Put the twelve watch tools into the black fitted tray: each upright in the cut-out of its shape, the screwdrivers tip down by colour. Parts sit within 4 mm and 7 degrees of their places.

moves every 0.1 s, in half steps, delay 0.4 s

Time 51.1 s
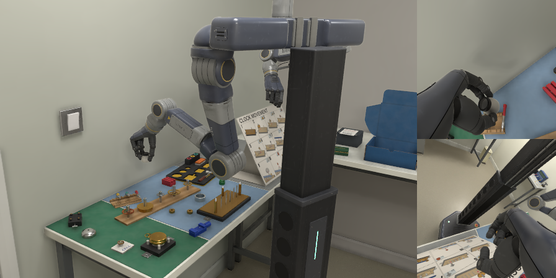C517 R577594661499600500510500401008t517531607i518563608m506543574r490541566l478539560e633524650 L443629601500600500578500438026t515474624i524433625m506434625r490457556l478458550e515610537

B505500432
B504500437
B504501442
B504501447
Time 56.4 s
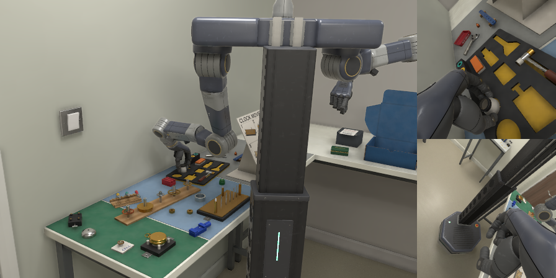C517 R637594635500600500452500412008t517531607i518563608m506543574r490541566l478539560e677524594 L472662654500600500444500417026t515475625i524433625m506434626r490457556l478458550e512609585

Lt500507500i500494500m500492500r500500503l500501503
Li500495500r500501504
Lt500502500r500502507l501502506
Lm501498500r500501504l500501503
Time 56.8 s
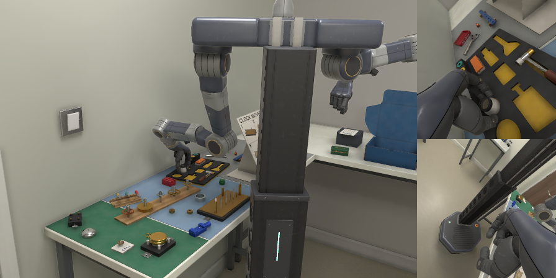C517 R637594635500600500452500412008t517531607i518563608m506543574r490541566l478539560e677524594 L472662654500600500444500417032t515477625i524430625m506431626r490457556l478458550e512609585

Lr500499503l501502503
Lr500500502l501501503
hold
Lr500500502
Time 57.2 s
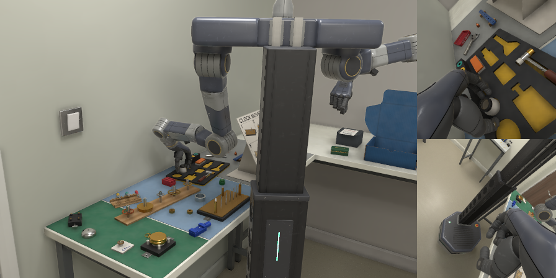C517 R637594635500600500452500412008t517531607i518563608m506543574r490541566l478539560e677524594 L472662654500600500444500417043t515483625i524425625m506424625r490459562l478460555e512609585

Lr500500502
L500498498r500501501l500500501
L500480498r500501501
L503460495
L517440485m500501500
L535432473t500497500i500503500m500504500
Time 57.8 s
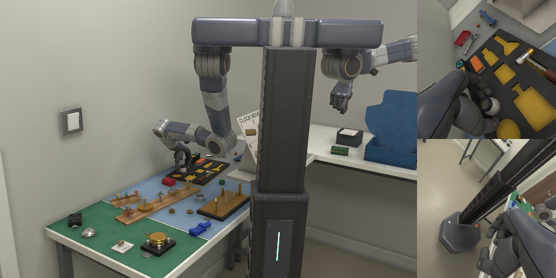C517 R637594635500600500452500412008t517531607i518563608m506543574r490541566l478539560e677524594 L472662654500600500444500417043t515482625i524425625m507424625r490459565l479461559e512609584

L546452465t500494499m500502499r500500499
L551480462t500497500i500502500m500502500r499500500
L553492462e407488373
L565500455t500501500e411470383
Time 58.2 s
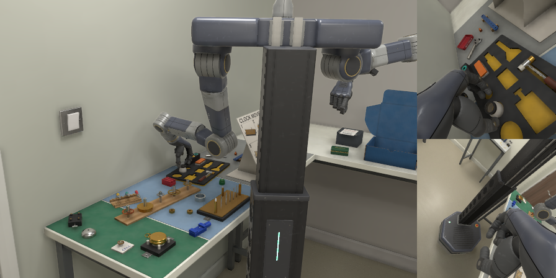C517 R637594635500600500452500412008t517531607i518563608m506543574r490541566l478539560e677524594 L475652652500600500444500417043t515482625i524425625m507424625r490460566l479461560e511611577

L582506444e428458390
L591506438r501500500
L592506436
L582516442500500498500
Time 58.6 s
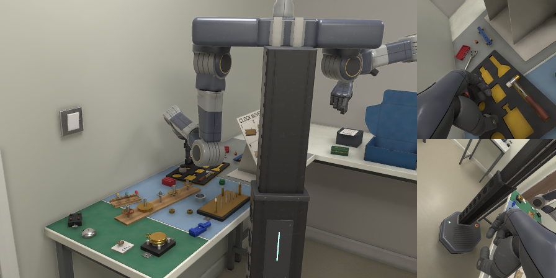C517 R638594635500600500452500412008t517531607i518563608m506543574r490541566l478539560e677524594 L486647645499600500444499417036t515479625i524427625m507427625r490460566l479461560e497610556

L570526452
L546532469500500498500
L519532486
L505522495
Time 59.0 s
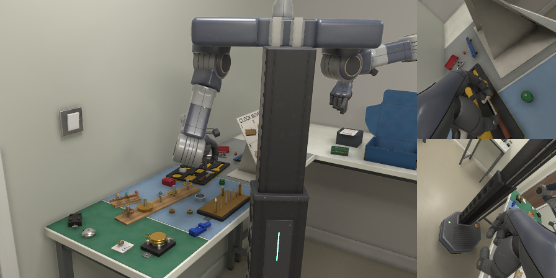C517 R637594635500600500452500412008t517531607i518563608m506543574r490541566l478539560e677524594 L504649632499600500444499417037t515479624i524427625m507427625r490460566l479461560e484600535

hold
hold
L498500498
hold
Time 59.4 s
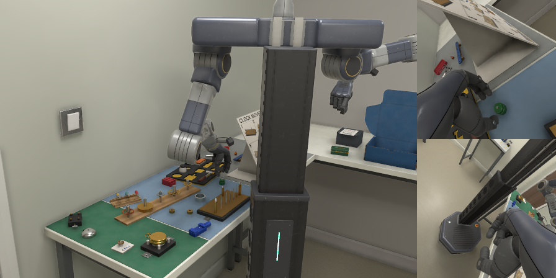C517 R637594635500600500452500412008t517531607i518563608m506543574r490541566l478539560e677524594 L515655625500600500445500417037t515479624i524427625m507427625r490460566l479461560e482596530

L500512498
L502528498
L502534498
L500532498
L498522498
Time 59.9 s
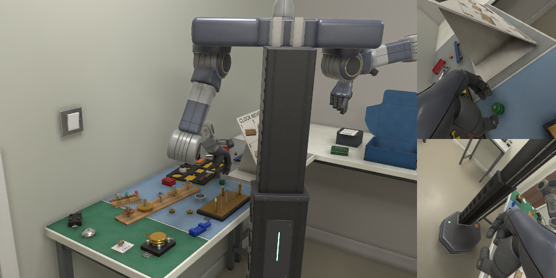C517 R637594635500600500452500412008t517531607i518563608m506543574r490541566l478539560e677524594 L515657625500600500444500417037t515479624i524427625m507427625r490460566l479461560e482596530

hold
hold
Lt500498500i500503500m500503500
Lt500495500i500505500m500505500
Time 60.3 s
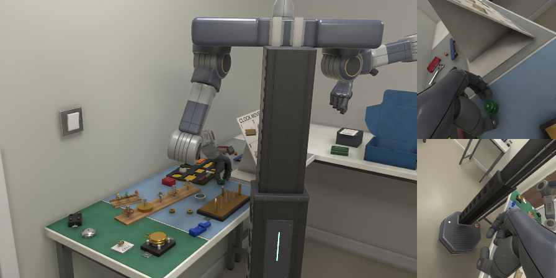C517 R637594635500600500452500412008t517531607i518563608m506543574r490541566l478539560e677524594 L516664625500600500444500417037t515479624i524427625m507427625r490460566l479461560e482597531

Li500505500m500505500
Lt500496500i500505500m500505500
Lt500496500i500505500m500505500
Lt500496500i500505500m500505500
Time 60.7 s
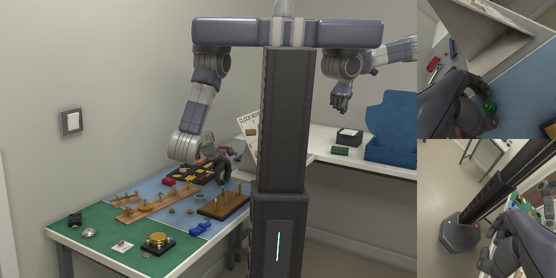C517 R637594635500600500452500412008t517531607i518563608m506543574r490541566l478539560e677524594 L516664625500600500444500417032t515477624i524430625m507430625r490460566l479461560e482597531

Lt500496500i500505500m500505500
Lt500501500i500506500m500501500
Lt500496499i500502499m499502499
Lt501489497i499503498m499504498r500500498l500499498
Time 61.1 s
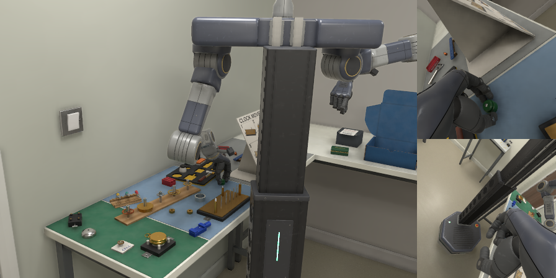C517 R637594635500600500452500412008t517531607i518563608m506543574r490541566l478539560e677524594 L516664625500600500444500417022t515472624i524436626m507435626r490460566l479461560e482597531

Lt501487497m500505498r500500497l501500497
Lt501490497i499504499l501500497
Lt501490498i499505499m500505498r500500497l501500497
Li499506499r500500497
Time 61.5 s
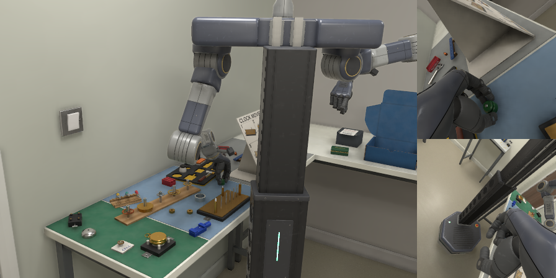C517 R637594635500600500452500412008t517531607i518563608m506543574r490541566l478539560e677524594 L516664625500600500444500417019t515473624i524439626m506437625r490460566l479461560e482597531

Ll500500498
L500498498t500489497i499506498m500506498r499500497l500500498
L498484500l500500498
L496464501500496500500t501488497r500499497l500499498
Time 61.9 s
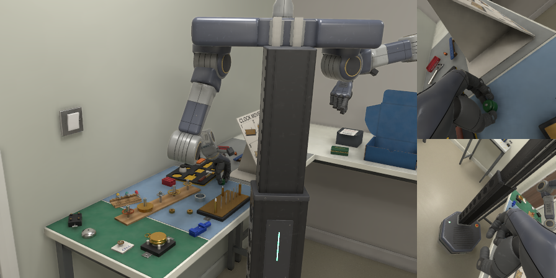C517 R637594635500600500452500412008t517531607i518563608m506543574r490541566l478539560e677524594 L516664625500600500444500417018t516471624i524438626m506438625r491460561l479461555e482597531

L488446508500486500500
L480436516500476500500l500499499
L475446523500470500500t501487496r499499499l500499499
L469466528500466500500
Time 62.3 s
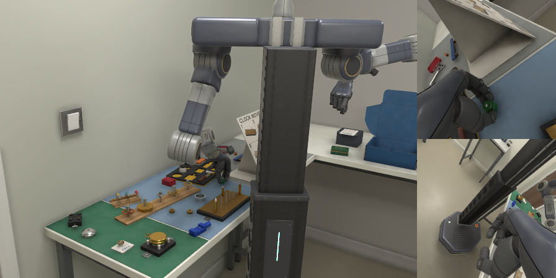C517 R637594635500600500452500412008t517531607i518563608m506543574r490541566l478539560e677524594 L516662625500600500445500417018t515471624i524438625m507438625r490460559l479461553e482597531

L469484530500462500500
L469494530500462500500i499507498m499507497r500499499l500499499
L467500530500462500500t501487496
L465500531500462500500r500499499
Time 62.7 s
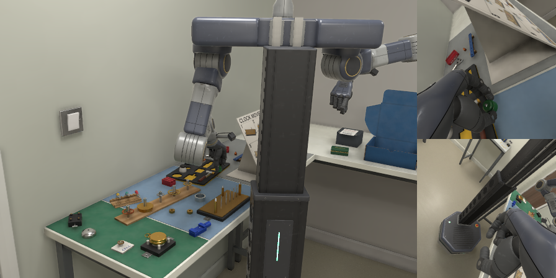C517 R637594635500600500452500412008t517531607i518563608m506543574r490541566l478539560e677524594 L510649630500600500465500406018t515470624i524438625m507438625r490458557l478459552e488598530

L462498535500464500500t501486496
L459500538500464500500
L451500547500462500500
L443502555500462500500
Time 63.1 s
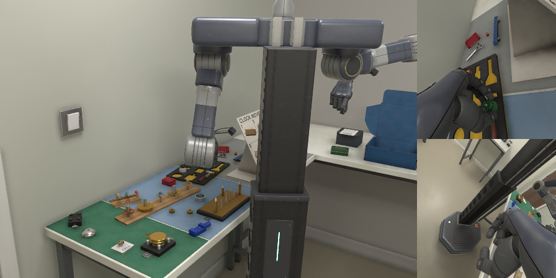C517 R637594635500600500452500412008t517531607i518563608m506543574r490541566l478539560e677524594 L503649638500600500494500400017t515470624i524438625m506438625r490458556l478458551e495602534

L446500552502464500500
L457500540502464500500
L467500530500462502500
L472498525500462502500
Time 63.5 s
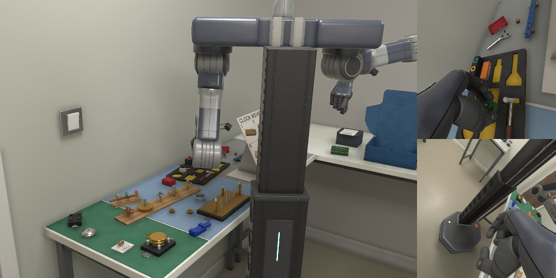C517 R637594635500600500452500412008t517531607i518563608m506543574r490541566l478539560e677524594 L495649647501600500519500402017t515470624i524438625m506438625r490457556l478458551e499606542

L475498521500462500500
L480500518500462500500
L480504518500462500500
L480508518500464500500
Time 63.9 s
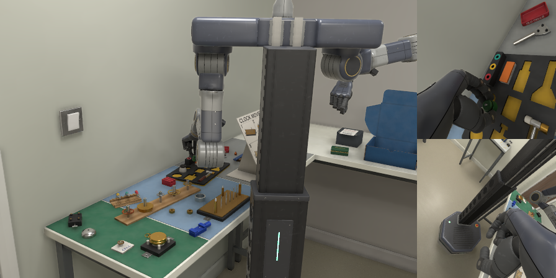C517 R637594635500600500452500412008t517531607i518563608m506543574r490541566l478539560e677524594 L486649656500600500546500411017t515470624i524438625m506438625r490457556l478458551e502609553

L482516517500466500500
L485526513500468500500
L488532508500478500500
L493532505500488500500
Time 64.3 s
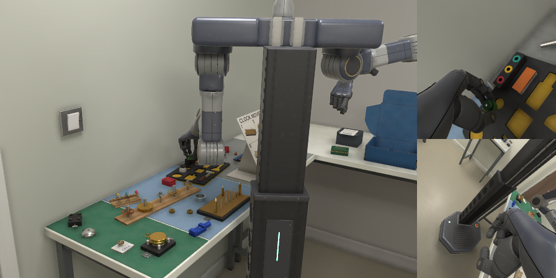C517 R637594635500600500452500412008t517531607i518563608m506543574r490541566l478539560e677524594 L481650660501600500570499428017t515470624i524438625m506438625r490457556l478458551e502611562

L496520501
hold
L498502498
hold
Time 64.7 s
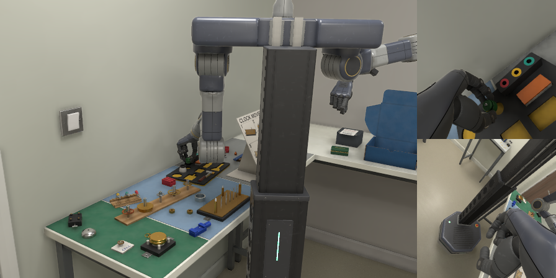C517 R637594635500600500452500412008t517531607i518563608m506543574r490541566l478539560e677524594 L478656663501600499582499443017t515470624i524438625m506438625r490457556l478458551e503611569

hold
L498506498
L498516498
L497520497
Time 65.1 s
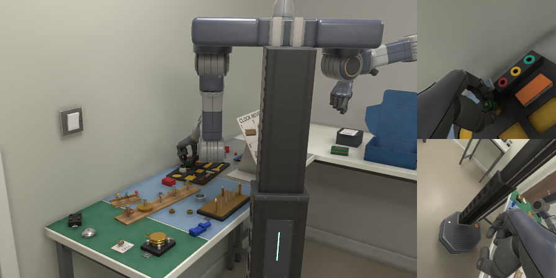C517 R637594635500600500452500412008t517531607i518563608m506543574r490541566l478539560e677524594 L478658664500600500583499444017t515470624i524438625m506438625r490457556l478458551e503611569

L498520500t500489497i499506498m500506498
L498512498t500495499i499503499m500502499
L498504498502500500500t500501500i500499500m500499500
L498500498t500502500i500498500m500498500
